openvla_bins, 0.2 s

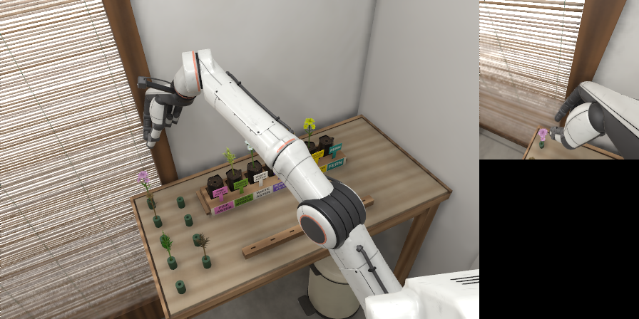R -245 -60 1033, -33 82 46, -40 -57 72, 4, tips 22 48 177, 22 85 179, 9 62 105, -14 57 94, -30 55 84. Base. Camera 918, -8 -72 -68

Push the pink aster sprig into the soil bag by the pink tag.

127 154 153 127 128 129 8 128 128 128 128 128 128 128 128 128 128 128 128 128 128 128 128 128 128
